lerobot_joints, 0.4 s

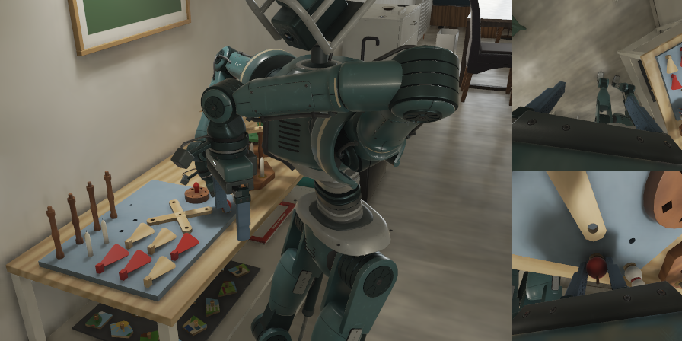R joints 30 91 -86 118 -105 56 40, 140 -408 802, -34 6 -94, -18 -98 0, 34. L joints -17 127 33 127 -55 77 -131, 329 256 1158, 0 0 -100, 0 -100 0, 110. Torso joints 464. Base. Camera 562 1007 1613, -32 -85 -42, -93 36 -3
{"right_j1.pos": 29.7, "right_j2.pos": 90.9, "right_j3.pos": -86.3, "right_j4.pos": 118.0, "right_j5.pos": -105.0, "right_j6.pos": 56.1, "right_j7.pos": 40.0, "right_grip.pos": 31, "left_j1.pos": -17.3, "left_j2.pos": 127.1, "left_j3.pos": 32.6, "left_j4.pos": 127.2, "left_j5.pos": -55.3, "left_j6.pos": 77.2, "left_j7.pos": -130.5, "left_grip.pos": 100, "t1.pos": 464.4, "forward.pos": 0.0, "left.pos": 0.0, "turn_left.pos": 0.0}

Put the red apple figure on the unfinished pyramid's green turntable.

{"right_j1.pos": 30.2, "right_j2.pos": 92.8, "right_j3.pos": -85.5, "right_j4.pos": 119.8, "right_j5.pos": -104.3, "right_j6.pos": 57.2, "right_j7.pos": 39.4, "right_grip.pos": 0, "left_j1.pos": -17.2, "left_j2.pos": 127.0, "left_j3.pos": 32.6, "left_j4.pos": 127.2, "left_j5.pos": -55.3, "left_j6.pos": 77.2, "left_j7.pos": -130.5, "left_grip.pos": 100, "t1.pos": 464.5, "forward.pos": -0.1, "left.pos": -0.1, "turn_left.pos": 0.0}
